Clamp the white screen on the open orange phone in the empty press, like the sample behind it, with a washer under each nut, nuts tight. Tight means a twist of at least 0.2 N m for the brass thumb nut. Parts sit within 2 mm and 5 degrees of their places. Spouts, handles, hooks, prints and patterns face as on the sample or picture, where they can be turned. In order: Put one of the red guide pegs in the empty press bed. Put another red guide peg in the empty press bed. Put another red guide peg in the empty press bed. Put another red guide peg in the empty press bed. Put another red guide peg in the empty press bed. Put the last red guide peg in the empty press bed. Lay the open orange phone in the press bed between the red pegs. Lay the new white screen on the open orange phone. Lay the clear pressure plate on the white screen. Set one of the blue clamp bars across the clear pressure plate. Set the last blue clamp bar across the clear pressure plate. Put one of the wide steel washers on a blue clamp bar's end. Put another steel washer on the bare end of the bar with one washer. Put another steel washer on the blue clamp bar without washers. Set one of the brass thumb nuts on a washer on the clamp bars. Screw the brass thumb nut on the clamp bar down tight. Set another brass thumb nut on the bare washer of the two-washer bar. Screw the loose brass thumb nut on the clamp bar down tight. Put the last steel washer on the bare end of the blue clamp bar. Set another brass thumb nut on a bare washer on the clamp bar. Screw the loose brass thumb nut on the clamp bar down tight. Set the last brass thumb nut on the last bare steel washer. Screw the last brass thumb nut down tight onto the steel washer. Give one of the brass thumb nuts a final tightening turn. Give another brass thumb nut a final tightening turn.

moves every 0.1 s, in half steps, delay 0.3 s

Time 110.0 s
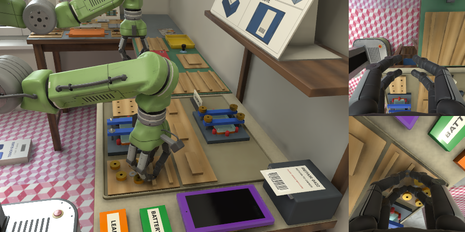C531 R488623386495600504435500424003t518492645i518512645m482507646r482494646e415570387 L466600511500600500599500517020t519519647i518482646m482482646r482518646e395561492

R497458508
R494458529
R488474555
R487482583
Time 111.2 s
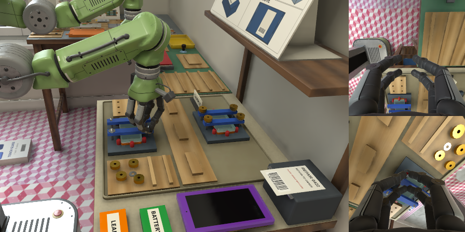C531 R483611422495600504435500424003t518493645i518511645m482507646r482494646e414567396 L466600511500600500599500517020t519519647i518482646m482482646r482518646e395561492

R492516543
R494514517
hold
R498500498
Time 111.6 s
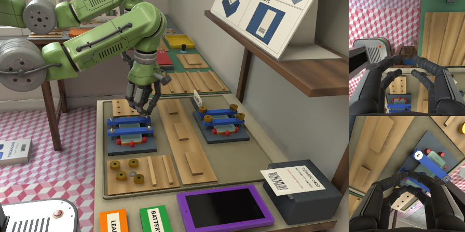C531 R481611440495600503435499424003t518493645i518511645m482507646r482494646e416566403 L466601511500600500599500517020t519519647i518482646m482482646r482518646e395561492

hold
hold
R498500498
R496502497
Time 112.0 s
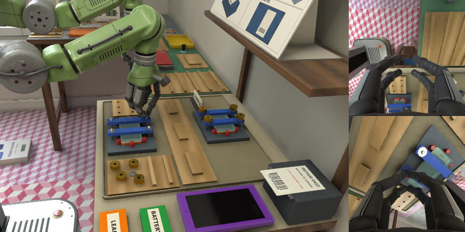C531 R480612441495600504435500424003t518493645i518511645m482507646r482494646e416567404 L466600511500600500599500517020t519519647i518482646m482482646r482518646e394561492

R496504497
hold
R498506500
R498510500
R498510500
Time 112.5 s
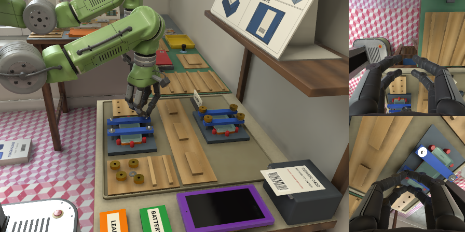C531 R480613441495600504435500424003t518493645i518511645m482507646r482494646e416568404 L466601511500600500599500517020t519519647i518482646m482482646r482518646e394561492

R498508498
hold
hold
hold
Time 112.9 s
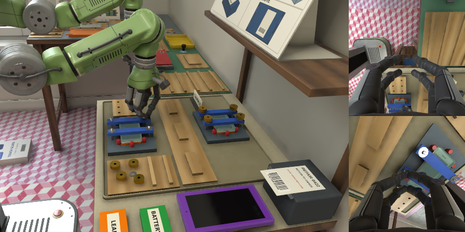C531 R480615441495600504435500424003t518493645i518511645m482507646r482494646e416569404 L466601511500600500599500517020t519519647i518482646m482482646r482518646e394561492

Rt500502499i500496499m500495498r500505497
R496500497t500498500i500499500m500500499r500499499
Rt500494501i500502501m500506500r500493500
R498498498t500493501i500503501m500508501r500492501
Rt500494501r500493501
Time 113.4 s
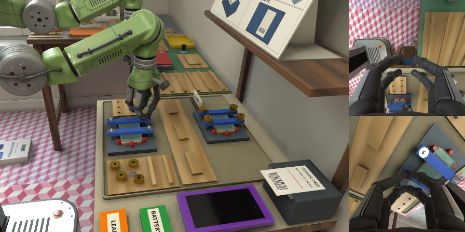C531 R480615441496600504435500424003t518493645i518511645m482507646r482495646e416569404 L466601511500600500599500517020t519519647i518482646m482482646r482518646e395561492

Ri500502501
Rt500499500
hold
R498496498500502500500t500497500i500504500m500504500r500496500
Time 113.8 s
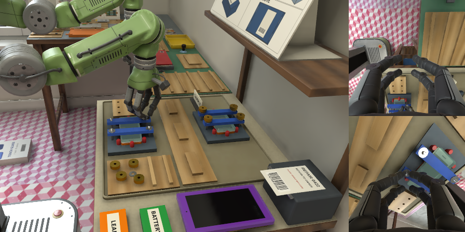C531 R480615441495600504435500424011t518486646i518513646m482513646r482487646e416569404 L466600511500600500599500517020t519519647i518482646m482482646r482518646e395561492

R497484494500510500500t500492500i500509500m500509500r500491500
R498474484498524500500t500492500i500509500m500509500r500491500
R500478468498550502500
R502488452496574501500
R504498442495588503500
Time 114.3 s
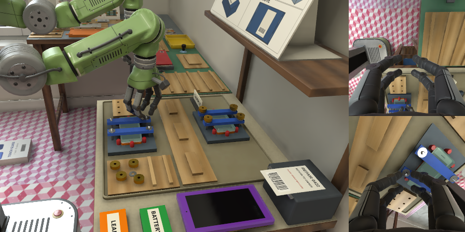C531 R480614441495600504433500426020t518482646i518517647m482518647r482482646e416569404 L466601511500600500599500517020t519519647i518482646m482482646r482518646e394561492

R504500440495594503500e495502479
R504500440495596503500e493498479
R502500440494596501500e491498481
R502500440494594501500
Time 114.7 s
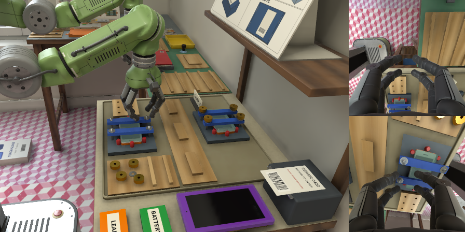C531 R481611432496600504407498464031t518476646i518524647m482524647r482476647e415570401 L466600511500600500599500517020t519519647i518482646m482482646r482518646e394561492

R502498440494594501500
R502500440496596501500
R502500440496596501500
R502500440496596501500
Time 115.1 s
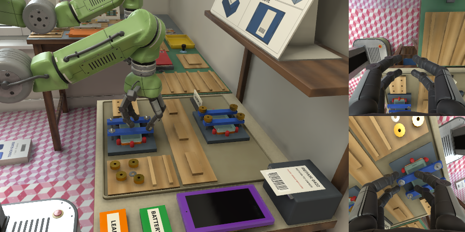C531 R482611420497600503405496531031t518476646i518524647m482524647r482476647e413570396 L466600511500600500599500517020t519519647i518482646m482482646r482518646e394561492

R502500440496596501500
R504500440498596502500
R504500440498594500500
R502500440496594499500
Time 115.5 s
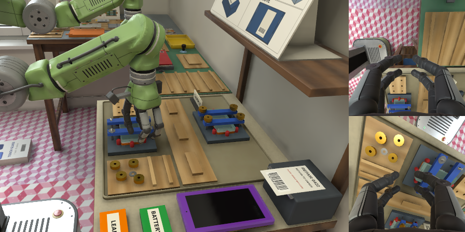C531 R483611407498600502446497584031t518476646i518524647m482524647r482476647e412573393 L466601511500600500599500517020t519519647i518482646m482482646r482518646e394561492

R502500440496596501500
R504510440498596502500
R504524440498594500500
R502540442498592500500
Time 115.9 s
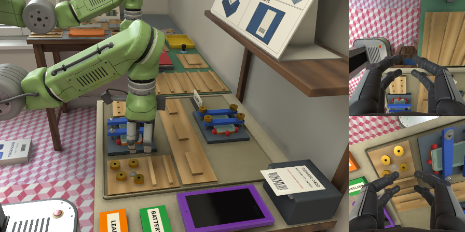C531 R484611395499600502512498599031t518476646i518524647m482524647r482476647e412576390 L466600511500600500599500517020t519519647i518482646m482482646r482518646e394561492

R501544446498586498500
R501532460498564498500
R499512476498540500500
R497502490498518500500
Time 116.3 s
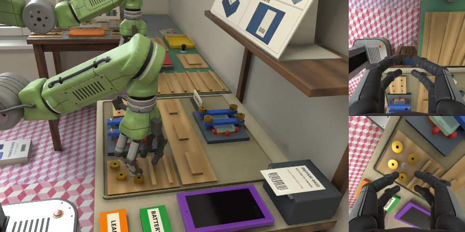C531 R485616382499600501571500570031t518476646i518524647m482524647r482476647e413581386 L466600511500600500599500517020t519519647i518482646m482482646r482518646e394561492

hold
R498498502
hold
hold
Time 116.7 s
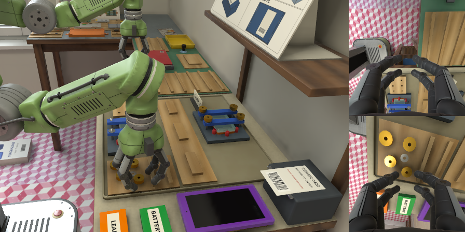C531 R485620376500600501590500543031t518476646i518524647m482524647r482476647e413585385 L466600511500600500599500517020t519519647i518482646m482482646r482518646e394561492

hold
R498506500
R498514500t500502500i500497500m500497500r500503500
R498518500t500504500i500495500m500495500r500505500
R500516500i500495500m500495500
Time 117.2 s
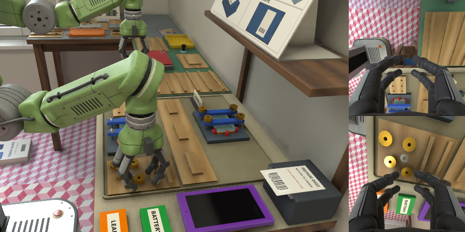C531 R485621376500600500590500543031t518476646i518524647m482524647r482476647e413585385 L466600511500600500599500517020t519519647i518482646m482482646r482518646e394561492

Rt500501500i500499500m500499500r500501500
Rt500504499i500493498m500493498r500506498
R498498500t500509497i500486495m500486495r500514495
Rt500514495i500479492m500480492r500520492
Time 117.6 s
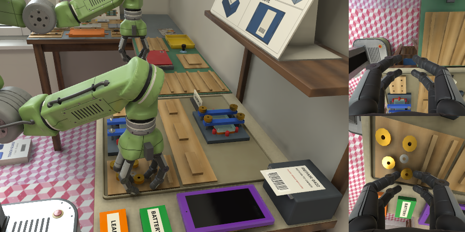C531 R485624376500600500590500543024t518480646i518520647m482520647r482480647e413587385 L466600511500600500599500517020t519519647i518482646m482482646r482518646e394561492

Ri500482492m500485494r500515494
Rt500514495i500481493r500509497
hold
hold
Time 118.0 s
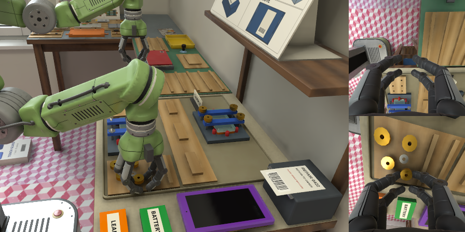C531 R485624376500600500590500543019t518481646i518517646m482508642r482492642e413587385 L466600511500600500599500517020t519519647i518482646m482482646r482518646e394561492

R498482502500496500500i500480492
R497470504500490500500
R496474512500466500500
R495484520500438500500
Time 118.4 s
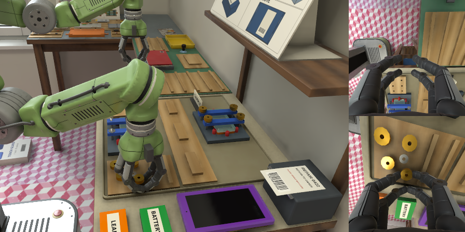C531 R485624376500600500590500543019t518482646i518517646m482506642r482494642e413587385 L466600511500600500599500517020t519519647i518482646m482482646r482518646e394561492

R496490530500414500500
R498492532500404500500
R495492534500398500500
R495492534500398500500
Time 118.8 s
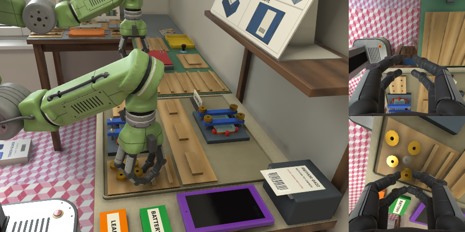C531 R485620378500600500578500563019t518482646i518517646m482506642r482494642e413584385 L466600511500600500599500517020t519519647i518482646m482482646r482518646e394561492

R495492534500396498500
R495492534502396498500
R495490534500398498500
R495490534500398498500
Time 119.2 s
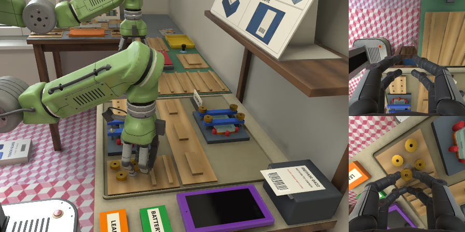C531 R485618385500600500518500598019t518482646i518517646m482506642r482494642e412581387 L466601511500600500599500517020t519519647i518482646m482482646r482518646e394561492

R495492534500396500500
R495492534500396500500
R495492534500398498500
R495490534501398496500
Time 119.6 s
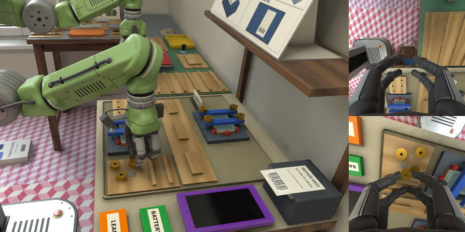C531 R484617392501600501447500585019t518482646i518517646m482506642r482494642e410578389 L466600511500600500599500517020t519519647i518482646m482482646r482518646e394561492

R495492534500396498500
R495490534498396498500
R496492532498398498500
R496490532500396498500
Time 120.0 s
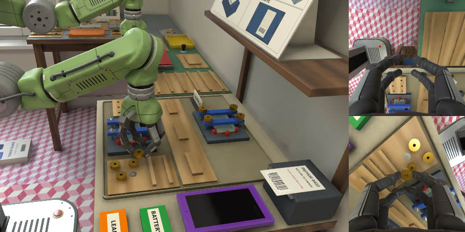C531 R484616399501600501404501528019t518482646i518517646m482506642r482494642e409575391 L466601511500600500599500517020t519519647i518482646m482482646r482518646e394561492

R495492534500396498500
R495490534501396496500
R495492534499398496500
R495492534498396498500
